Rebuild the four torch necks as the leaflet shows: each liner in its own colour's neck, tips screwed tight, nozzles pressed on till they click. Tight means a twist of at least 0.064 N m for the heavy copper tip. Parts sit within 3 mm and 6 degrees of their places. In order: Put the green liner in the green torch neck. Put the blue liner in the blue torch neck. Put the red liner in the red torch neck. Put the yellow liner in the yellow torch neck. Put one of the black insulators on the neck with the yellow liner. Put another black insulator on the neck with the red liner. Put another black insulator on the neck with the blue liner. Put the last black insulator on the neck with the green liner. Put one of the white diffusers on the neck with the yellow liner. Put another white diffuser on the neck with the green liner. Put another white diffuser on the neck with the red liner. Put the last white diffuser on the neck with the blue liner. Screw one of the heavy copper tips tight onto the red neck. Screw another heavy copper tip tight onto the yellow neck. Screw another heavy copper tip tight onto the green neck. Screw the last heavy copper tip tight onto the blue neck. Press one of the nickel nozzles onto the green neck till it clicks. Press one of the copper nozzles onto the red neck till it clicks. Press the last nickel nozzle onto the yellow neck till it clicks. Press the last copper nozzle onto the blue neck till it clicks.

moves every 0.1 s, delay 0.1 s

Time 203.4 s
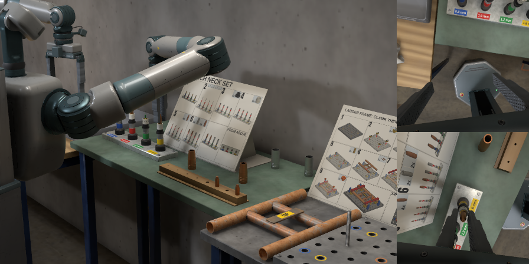C517 R462659806500600500443500418021e505587733 L380633813500600500583500444128e304559851

R499499500500432500500
R499499500500432500500
R499499499500432499500
R500499499500436499500e502512504
R500499499500456499500
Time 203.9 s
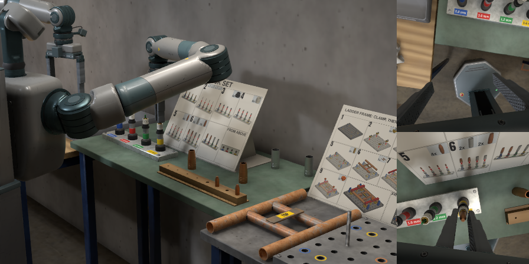C517 R462659806500600500543500410021e507593734 L380633813500600500583500444128e304559851

R499499499500478500500
R499499499500493500500
R499499499500499500486
hold
hold
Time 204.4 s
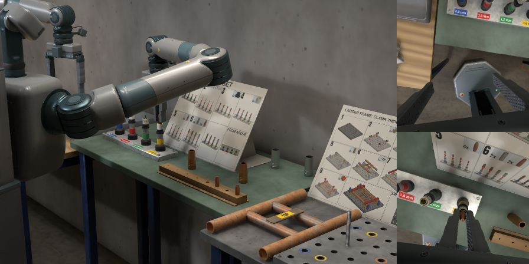C517 R462659806500600500575500433012e508595734 L380633813500600500583500444128e304559851

R499499499500500500500
R499499499500504500495
R500499499500523500500
R500499499500545500500e498492500
R500499499500560500500
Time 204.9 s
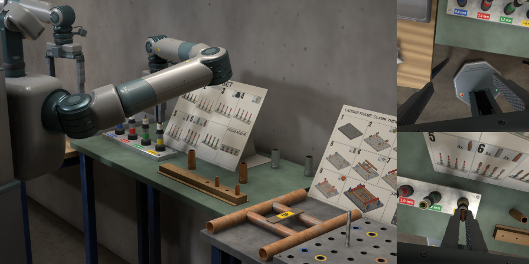C517 R462659806500600500563500422012e508595734 L380633813500600500583500445128e304559851

R499499499500566500500e496487499
R499499499500568500500
R499499499500568500500
R499499499500568500500e496487499
R499499499500568500500
